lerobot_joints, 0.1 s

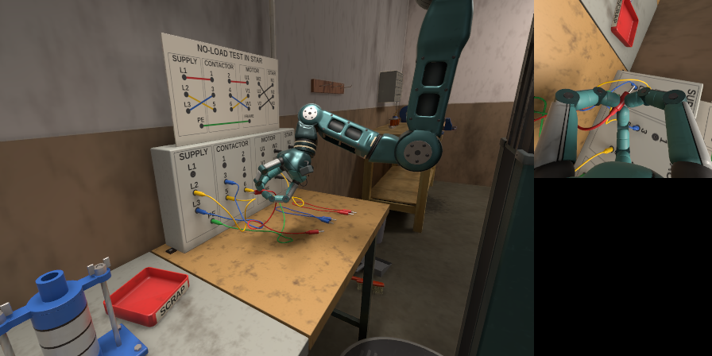R joints -7 -4 117 31 -109 -7, 423 176 170, 56 62 -55, 71 -2 70, 10, tips 0 -14 135, 10 6 136, -12 7 135. Torso joints 744. Base. Camera 47 667 381, 56 -79 -27, -82 -57 -4
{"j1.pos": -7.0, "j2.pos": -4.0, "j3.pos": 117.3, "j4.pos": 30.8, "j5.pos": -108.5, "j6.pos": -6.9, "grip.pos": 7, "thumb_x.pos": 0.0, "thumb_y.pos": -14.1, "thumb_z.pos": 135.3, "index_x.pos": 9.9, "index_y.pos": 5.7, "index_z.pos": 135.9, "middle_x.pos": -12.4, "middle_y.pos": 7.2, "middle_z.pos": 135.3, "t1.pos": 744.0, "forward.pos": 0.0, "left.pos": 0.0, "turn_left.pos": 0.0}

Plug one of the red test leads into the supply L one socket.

{"j1.pos": -8.7, "j2.pos": 0.3, "j3.pos": 114.7, "j4.pos": 39.1, "j5.pos": -108.6, "j6.pos": 14.1, "grip.pos": 0, "thumb_x.pos": 0.0, "thumb_y.pos": -9.7, "thumb_z.pos": 132.4, "index_x.pos": 8.3, "index_y.pos": 4.7, "index_z.pos": 135.3, "middle_x.pos": -7.0, "middle_y.pos": 1.2, "middle_z.pos": 130.5, "t1.pos": 744.0, "forward.pos": 0.2, "left.pos": 0.0, "turn_left.pos": 0.0}
